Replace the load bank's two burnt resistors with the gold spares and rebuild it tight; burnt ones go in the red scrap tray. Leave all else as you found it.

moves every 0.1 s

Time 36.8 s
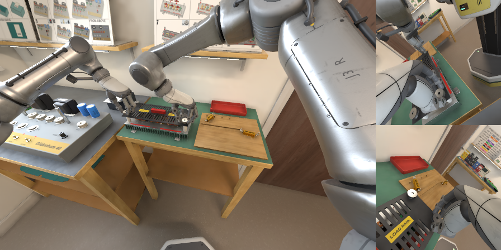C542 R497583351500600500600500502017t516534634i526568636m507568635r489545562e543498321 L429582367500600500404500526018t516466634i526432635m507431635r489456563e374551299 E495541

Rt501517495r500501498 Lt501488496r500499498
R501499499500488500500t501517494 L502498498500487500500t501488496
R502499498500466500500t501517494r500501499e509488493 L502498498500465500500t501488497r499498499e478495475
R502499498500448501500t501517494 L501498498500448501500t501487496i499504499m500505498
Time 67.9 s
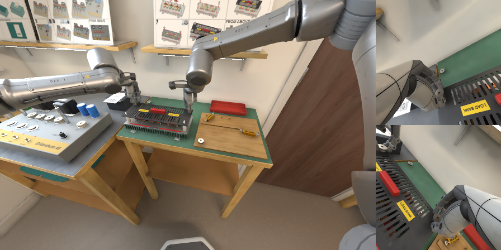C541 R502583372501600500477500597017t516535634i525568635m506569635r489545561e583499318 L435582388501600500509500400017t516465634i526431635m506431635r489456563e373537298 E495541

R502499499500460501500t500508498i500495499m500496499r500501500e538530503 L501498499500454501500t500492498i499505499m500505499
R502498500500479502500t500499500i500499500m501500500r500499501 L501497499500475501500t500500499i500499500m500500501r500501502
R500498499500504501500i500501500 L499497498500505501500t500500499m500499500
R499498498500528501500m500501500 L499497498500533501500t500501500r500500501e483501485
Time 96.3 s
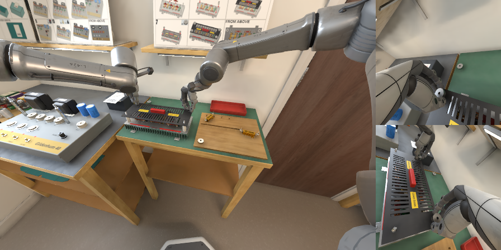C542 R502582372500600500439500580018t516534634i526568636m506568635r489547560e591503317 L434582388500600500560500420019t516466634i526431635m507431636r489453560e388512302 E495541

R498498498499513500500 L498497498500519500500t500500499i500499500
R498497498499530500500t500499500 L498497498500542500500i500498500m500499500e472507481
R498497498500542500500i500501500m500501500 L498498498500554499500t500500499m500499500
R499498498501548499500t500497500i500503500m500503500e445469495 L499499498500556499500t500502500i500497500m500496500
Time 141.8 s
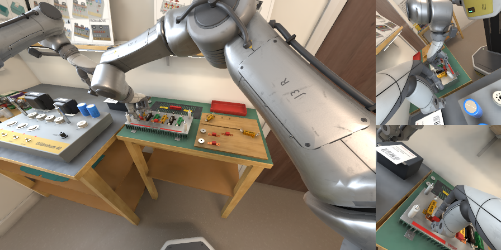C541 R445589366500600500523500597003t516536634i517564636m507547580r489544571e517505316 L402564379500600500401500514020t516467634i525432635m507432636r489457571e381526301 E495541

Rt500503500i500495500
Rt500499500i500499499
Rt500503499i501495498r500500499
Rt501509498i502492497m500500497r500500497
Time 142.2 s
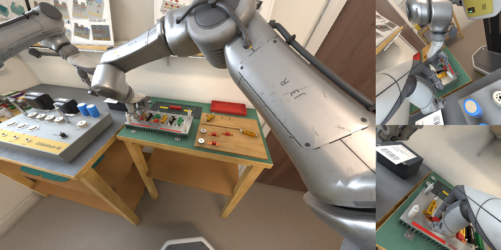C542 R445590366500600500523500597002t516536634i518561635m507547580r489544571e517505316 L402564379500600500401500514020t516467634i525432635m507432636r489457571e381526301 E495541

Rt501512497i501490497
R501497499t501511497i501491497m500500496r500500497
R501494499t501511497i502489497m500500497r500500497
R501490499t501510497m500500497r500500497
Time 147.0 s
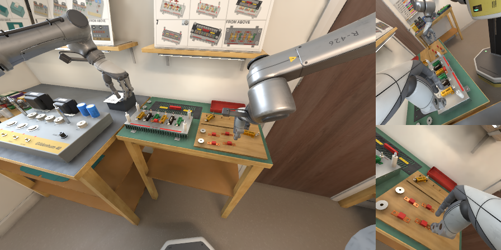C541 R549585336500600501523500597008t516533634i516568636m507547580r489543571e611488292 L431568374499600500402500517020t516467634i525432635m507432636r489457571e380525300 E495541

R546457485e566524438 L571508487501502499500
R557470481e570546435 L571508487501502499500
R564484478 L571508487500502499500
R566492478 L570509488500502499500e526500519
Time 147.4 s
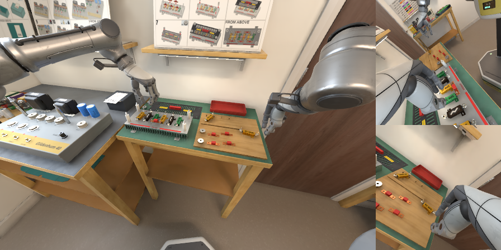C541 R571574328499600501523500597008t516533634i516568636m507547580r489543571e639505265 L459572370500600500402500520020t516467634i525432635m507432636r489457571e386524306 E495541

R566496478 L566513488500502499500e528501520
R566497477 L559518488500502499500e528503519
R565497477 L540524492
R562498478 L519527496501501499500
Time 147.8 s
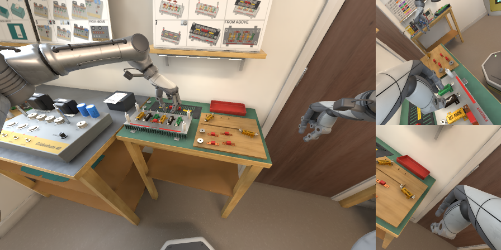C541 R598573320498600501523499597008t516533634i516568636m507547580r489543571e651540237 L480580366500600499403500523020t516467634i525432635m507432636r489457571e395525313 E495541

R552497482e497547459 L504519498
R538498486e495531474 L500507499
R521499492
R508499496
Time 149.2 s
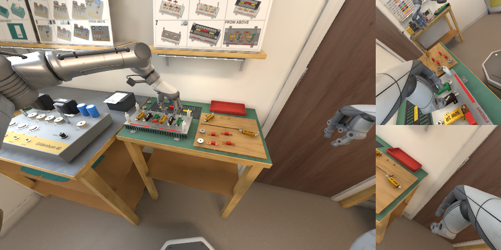C541 R612572315500600500523500597008t516533634i516568636m507547580r489543571e650555224 L480584366500600500403500523020t516467634i525432635m507432636r489457571e395528313 E495541

L498515502
L498518502
L499515500t500499500i500502500m500503500
L499511498t501495500i500505500m500506500
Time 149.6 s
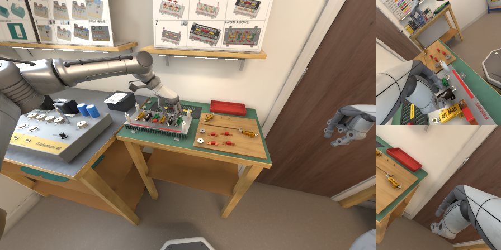C541 R612572315500600500523500597008t516533634i516568636m507547580r489543571e650555223 L480590367500600500403500523019t516467634i525432636m507432636r489457571e395532314 E495541

L499507498i500505500m500506499
Lt501496500i500506500m500506499
Lt500498499i500502499m500503499
Lt501491497i499504498m499504498r500500499
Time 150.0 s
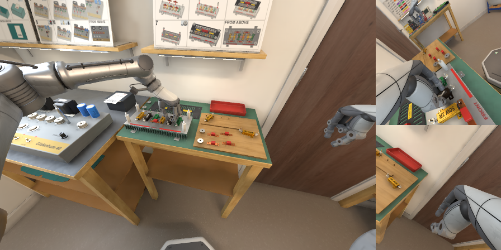C541 R612572315500600500523500597008t516533634i516568636m507547580r489543571e650555224 L480592367500600500403500523013t516466635i526436636m507437636r489457571e395533315 E495541

Lt502484495i499505498m499506497r500500497
Lt502483495i499507498m499507497
Lt501484495m500508497r500500497
Lt501485495r500500497
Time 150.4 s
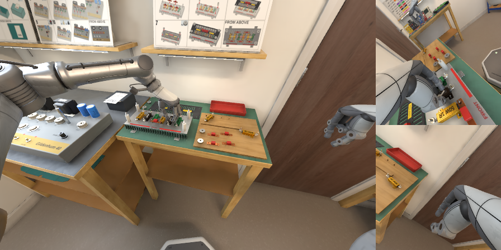C541 R612572315500600500523500597008t516533634i516568636m507547580r489543571e650555224 L480592367500600500403500523011t516464634i526437635m507437636r489457567e395533315 E495541

L499498499t501485495r500500497
L499495499t501484495r500500497
L499491499t501485495r500499497e503493500
L499482499t501485495r500499497
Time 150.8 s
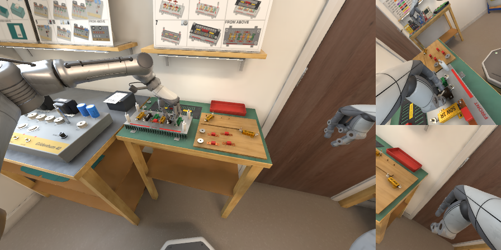C541 R612572315500600500523500597008t516533634i516568636m507547580r489543571e650555223 L480590367500600500403500523011t516464634i526436636m507436636r489456563e395532314 E495541

L500471499t501485495
L508464498501494500500t501485495r500499498
L523464498503484499500t501485495e505471494
L536473497506475498500t501485495r500499499
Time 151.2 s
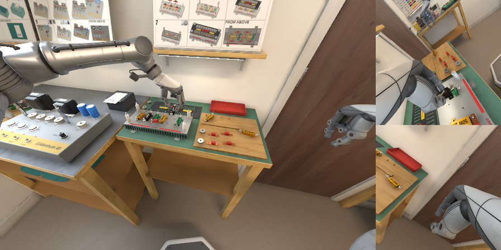C541 R612572315500600500523500597008t516533634i516568636m507547580r489543571e651555223 L486577367501600503400500508011t516464634i526436636m507436636r489455561e396523313 E495541

L544486497507469497500t501485495m499508496r499498499
L543496497507469496500t501485495
L539499497506473495500t501485495e528455491
L535499497506476495500t501485495e538449488
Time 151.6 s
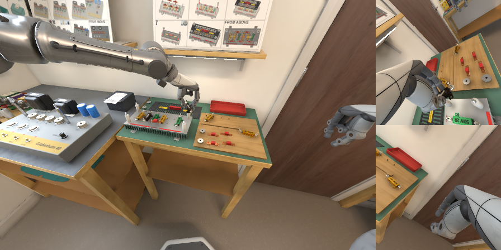C541 R612572315500600500523500597008t516533634i516568636m507547580r489543571e650555224 L503575367502599512405506468011t516464634i526436636m507437635r488453560e404507309 E495541

L533500496505478495500t501485495e534466494
L533501495505479495500t501485495e519501509
L533502496505478494500t501485495e510528521
L539502502506474492500t501485495e520536527
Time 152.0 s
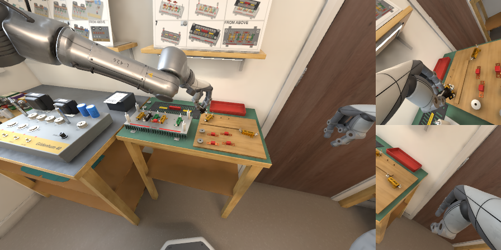C541 R611572316500600500523500597008t516533634i516568636m507547580r489543571e650555224 L517575367503598519421514441011t516464634i526436636m507437635r488453560e414502311 E495541

L549503506506471491500t501485495i498508497e541533528
L558505513506473491500t501485495e558529526
L560509521505478492500t501485495e567528521
L556513531504485494500t501485495e566530516
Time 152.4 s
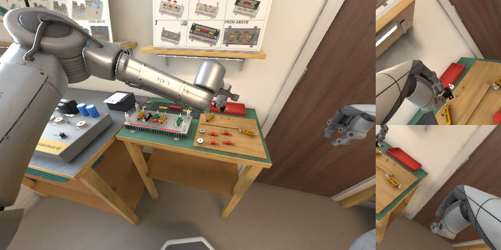C541 R611572315500600500523500597008t516533634i516568636m507547580r489543571e650555224 L540578374506596527448526419011t516464634i525437635m507437635r488453560e434513321 E495541

R498499499 L550516538502492497500t501485495e562530510
L546517543502497499500t501485495e560530505
L545518544t501484495e561533501
L542522542t501484495e560538497
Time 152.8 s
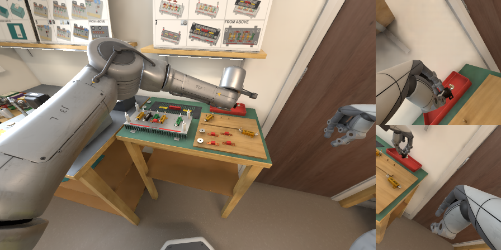C541 R611572315500600500523500597008t516533634i516568636m507547580r489543571e650555224 L557584390506596528452527416011t516464634i525437635m507437635r488453560e459525323 E495541

L537527539t501485495m499507497e560543493
L524529529t501485495
L510528517t501485495
L501521508t501485495m500507497
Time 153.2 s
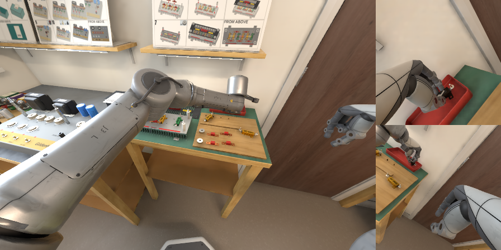C541 R611572315500600500523500597008t516533634i516568636m507547580r489543571e650555224 L568597402506596528452527417011t516464634i525437635m506437635r488453560e476539321 E495541

L499513502501500499500t501487496i499506498m500506498
L499506499t500494499i500503499m500503499
Lt500501500i500499500m499500500
hold
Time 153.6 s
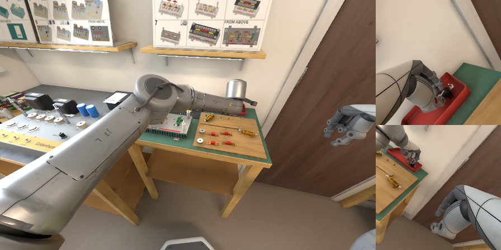C541 R611572315500600500523500597008t516533634i516568636m507547580r489543571e650555224 L568599403507596528452528417014t516465634i525435636m506436636r488453560e477543321 E495541

Lt500501500m500499500
Li500499500
Lt500502500i500498500m500497500
Li500498500
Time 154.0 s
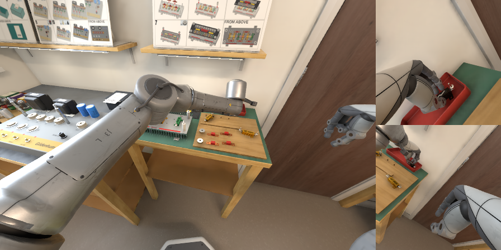C541 R611572315500600500523500597008t516533634i516568636m507547580r489543571e650555224 L568599403507596528452528417017t516467634i525434635m506434636r488453560e477543321 E495541

Li500498500m500497500r500501502
Li500498500m500498499r501503506
Lm501499499r501503507
Lr500502507
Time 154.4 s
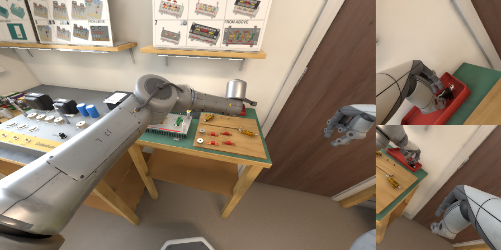C541 R611572315500600500523500597008t516533634i516568636m507547580r489543571e650555224 L568599403507596528452528417020t516468634i525431635m507431635r489456567e477543321 E495541

Lr500501505
Lr500500503
Lr500500502
hold
L499498499
L499495499
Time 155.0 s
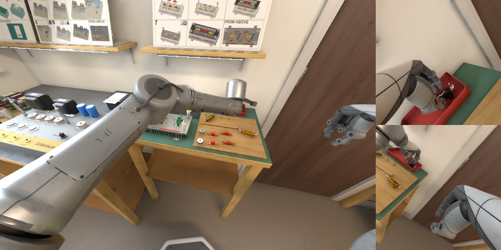C541 R611572315500600500523500597008t516533634i516568636m507547580r489543571e650555224 L568599403507596528452528417020t516468634i525431636m507431635r489457571e477543321 E495541

L499486496
L499475491499499500500
L499468477497498500500e496472499
L500468462494498501500e493464497
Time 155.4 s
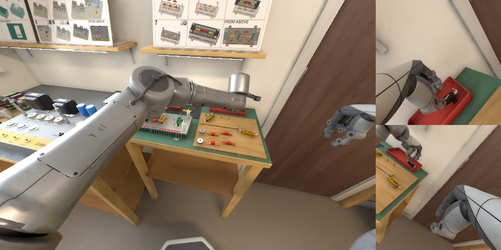C541 R611572315500600500523500597008t516533634i516568636m507547580r489543571e650555224 L569593401506596527453527416020t516468634i525431636m507431635r489457571e475536321 E495541

L501475450492497501500e493465496
L501484443490497502500e495471495
L501493440489497502500e497477495
L502498439489497502500e500481494
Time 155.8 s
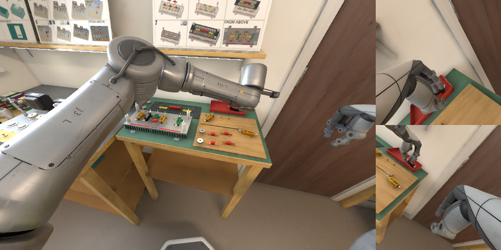C541 R611572315499600500523500597008t516533634i516568636m507547580r489543571e650555224 L569584377504599515457515411020t516468634i525431636m507431635r489457571e471523319 E495541

L502501441490496503500e504486494
L502504443490496503500e506489494
L501508454492497502500e507494496
L500512468494499502500
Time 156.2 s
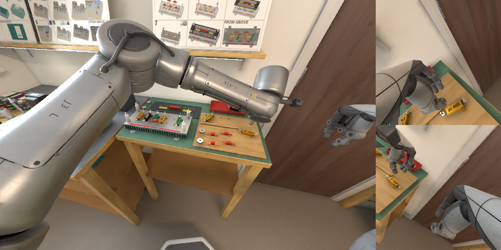C541 R611572315500600500523500597008t516533634i516568636m507547580r489543571e650555224 L570586356501600504460504408020t516468634i525431636m507431635r489457571e471517318 E495541

L500509483
hold
L499500498
hold
hold
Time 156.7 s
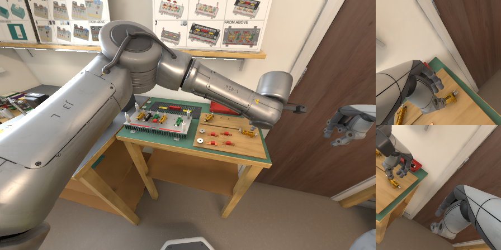C541 R611572315500600500523500597008t516533634i516568636m507547580r489543571e650555224 L570589350500600500461500408020t516468634i525431636m507431635r489457571e472518317 E495541

L498507500
L497516502
L497521502
L498519501t500499500i500501500
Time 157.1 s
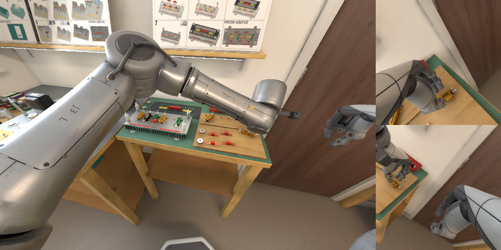C541 R611572315500600500523500597008t516533634i516568636m507547580r489543571e650555224 L570595351500600500461500408020t516468634i525431636m507431635r489457571e472521319 E495541

L499514499t501496500i500505500m500504500
L499509499t501495500i500505500
L499504499t501496500i500506500m500505500
Lt500501500i500500499m500505500
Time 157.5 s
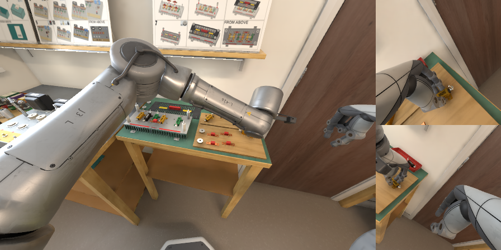C541 R611572315500600500523500597008t516533634i516568636m507547580r489543571e650555224 L570599351500600500461500408013t516465635i526436636m507435635r489457571e472525319 E495541

Lt500495498i500503499m500502499
Lt501488496i499505498m499503498r500500497
Lt502482495i499508498m499505497
L499498499t501484495r500500497
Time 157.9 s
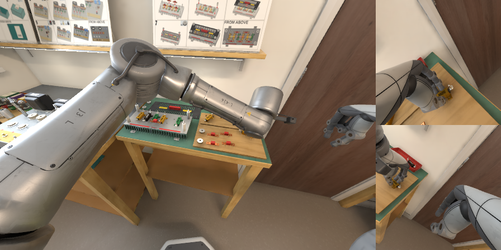C541 R611572315500600500523500597008t516533634i516568636m507547580r489543571e650555224 L570599351500600500461500408011t516464634i526436635m507436635r489457569e472525320 E495541

L499496499t501485495r500500497
L498485499500499500500t501486495i498508497m500506497r500500497e501489496
L495470499500497500500t501486495r500500497
L485456501500492500500t501486496r500499497
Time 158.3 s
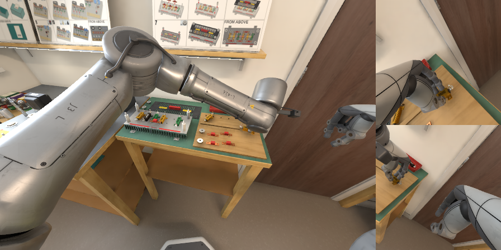C541 R611572315499600500523500597008t516533634i516568636m507547580r489543571e650555224 L569593351500600500462500407011t516463634i525436635m507436635r489457565e472520318 E495541

L473451504500486500500t501486496r500499497
L459457506500478500500t501485496r500499497e480469493
L448468508500472500500t501485496e478471493
L441481509500468501500t501485495r500499498e478478495
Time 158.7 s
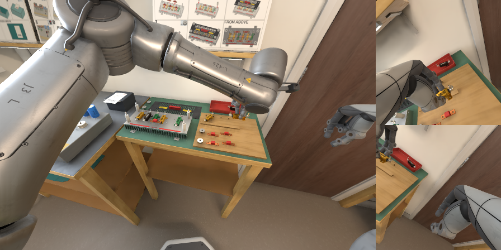C541 R611572315499600500523500597008t516533634i516568636m507547580r489543571e650555224 L551576355501600501495501400011t516463634i525436635m507436635r489455561e463508316 E495541

L439491510500467501500t501485495e479485497
L439497510500466501500t501485495r500498499e481489498
L439499510500466501500t501486495e481492499
L440499509499467501500t501486495e482494499
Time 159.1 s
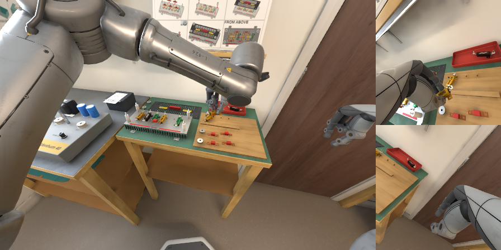C541 R611572315499600500523500597008t516533634i516568636m507547580r489543571e650555224 L527574359501600501541500409011t516463634i525436635m507436635r489453560e453502315 E495541

L439500510499466501500t501486495e482495499
L439500510500466501500t501486495
L439500510500466501500t500486496
L439500509500467502500t500486496
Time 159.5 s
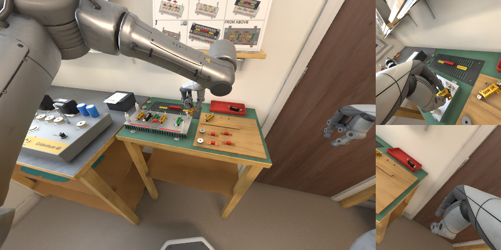C541 R611572315499600500523500597008t516533634i516568636m507547580r489543571e650555224 L503574363501600500578499438011t516464634i525436635m507436635r489453560e443500315 E495541

L439501509499467501500t500486496
L443509509499469501500t500485495e483504502
L450521508500473501500t500485495e493501500
L467528504500482501500t500486495e502503502
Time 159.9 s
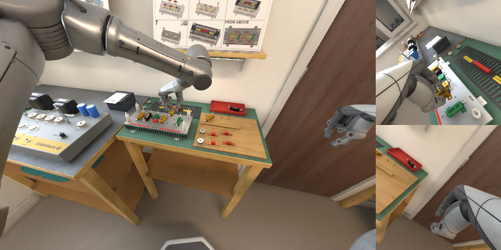C541 R611572315500600500523500597008t516533634i516568636m507547580r489543571e650555224 L482580367501600500596499474011t516463634i525436635m507436635r489453560e436500314 E495541

L486527501500492501500t500486495e505508505
L496518499t500486495
L498508499t500486495
Lt500486496
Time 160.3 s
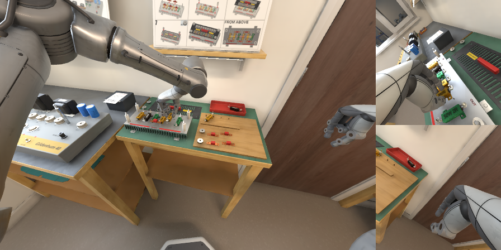C541 R611572315499600500523500597008t516533634i516568636m507547580r489543571e650555224 L480587367500600500597500477011t516463634i525436635m507436635r489453560e436502316 E495541

Lt500486496
Lt500486496m500505498
L500502500500499500500t500486495
L499506501500498500500t500486495
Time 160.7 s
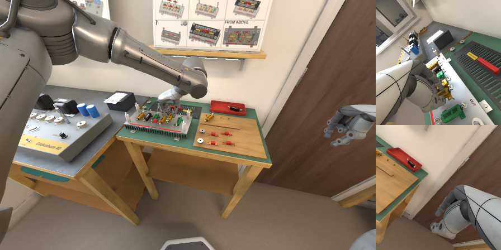C541 R611572315500600500523500597008t516533634i516568636m507547580r489543571e650555224 L480587367500600500598500478011t516463634i525436635m507436635r489453560e437503316 E495541

L499510501t500486495
L499511500t500486496
L499509499t500486496
L499506499t500486496
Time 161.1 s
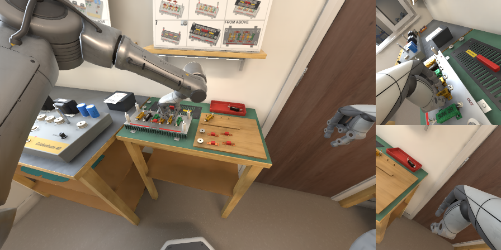C541 R611572315500600500523500597008t516533634i516568636m507547580r489543571e650555224 L480592368500600500598500479011t516464634i525436635m507436635r489453560e437505317 E495541

L499503499t500486495
L499501499t500486495
Lt500486495
Lt500486496
Lt500486496
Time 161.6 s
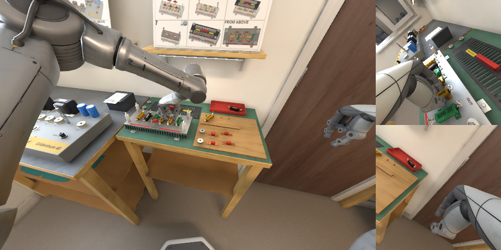C541 R611572315500600500523500597008t516533634i516568636m507547580r489543571e650555224 L480592368500600500598500479011t516464634i525436635m507436635r489453560e437506318 E495541

Lt500486496
Lt500491498i499505499m499503499
L499499499t500499500i500501500m500501500
L499499499499501500500t500501500i500499500m500499500
hold
Lt500500499i500499499m500499499
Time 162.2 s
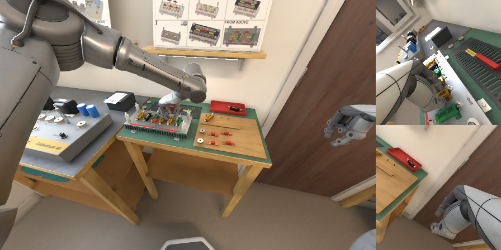C541 R611572315500600500523500597008t516533634i516568636m507547580r489543571e650555224 L480592368499600499598500478014t516465634i525435636m507435635r489453560e437506318 E495541

Lt500501500i500499500m500499500
Lt500501500i500498500m500499500
L499498499t500501500i500499500m500499500
L499497499i500498500m500499500r500502504
L499491499m500499500r500501505
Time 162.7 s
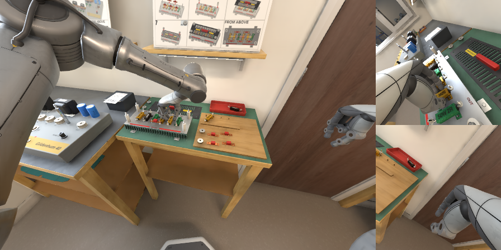C541 R611572315500600500523500597008t516533634i516568636m507547580r489543571e650555224 L480592368499600499597500478017t516467634i525433635m507433635r489453560e437506318 E495541

L499480499r500501506
L495468499m500499500r500501506
L485459501501500500500r500501505
L472461504r500501504
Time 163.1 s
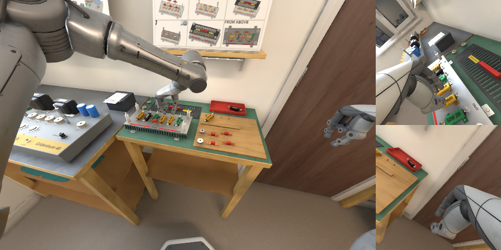C541 R611572315499600500523500597008t516533634i516568636m507547580r489543571e650555224 L477581368500600499597500478018t516467634i525432635m507432635r489456569e434500314 E495541

L455476507r500501502e468488488
L445494509e462497491
L444508509e462505494
L454516507e470510497
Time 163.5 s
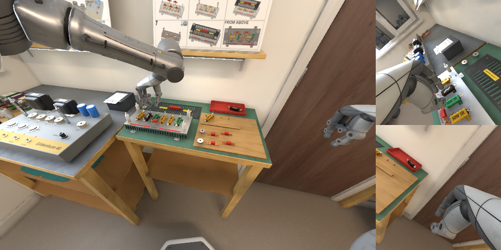C541 R611572315500600500523500597008t516533634i516568636m507547580r489543571e650555224 L458576372500600499597500478019t516467634i525432635m507432635r489457571e419498310 E495541

L473521504501501500500e483512502
L489520501e494511505
L497512499
hold
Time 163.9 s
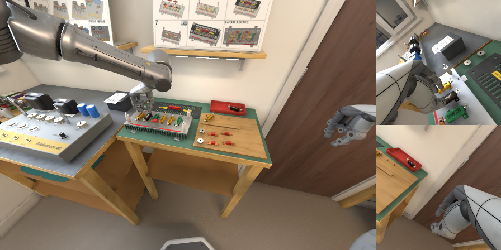C541 R612572315500600500523500597008t516533634i516568636m507547580r489543571e650555223 L451583373500600500597500477019t516467634i525432635m507432635r489457571e414501311 E495541

hold
L499499499
L499502500
L500509501
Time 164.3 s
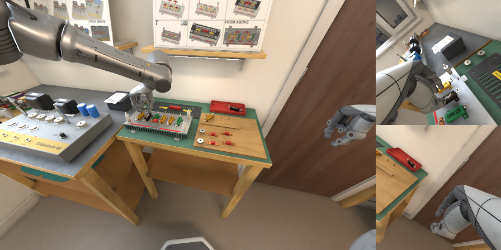C541 R611572315500600500523500597008t516533634i516568636m507547580r489543571e650555224 L450584373500600500597500477019t516467634i525432635m507432635r489457571e414502311 E495541

L500516501
L500517500
L499514499t500499500i500502500m500502500
L499510498t501496500i500505500m500504500
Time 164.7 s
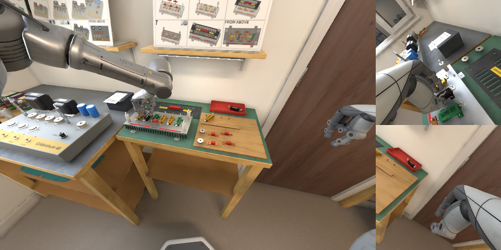C541 R611572315500600500523500597008t516533634i516568636m507547580r489543571e650555224 L451590374500600500597500477019t516467634i525432635m507432635r489457571e415505313 E495541

L499506499
Li500505500m500504501
Lt500497499i500502499m499501499
Lt501491497i499504498m499503498r500500498
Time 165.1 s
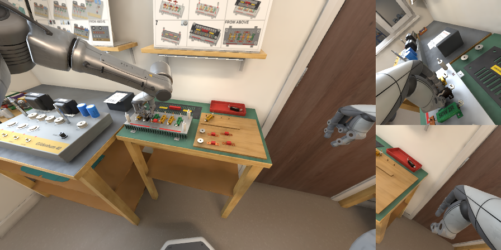C541 R611572315500600500523500597008t516533634i516568636m507547580r489543571e650555224 L451592374500600500597500477013t516465634i526436636m507435636r489457571e415506313 E495541

Lt501485495i498507497m499506497r500500497
Lt501486495r500500497
Lt501487496i499508498r500500497
L499498499t501487496r500500497
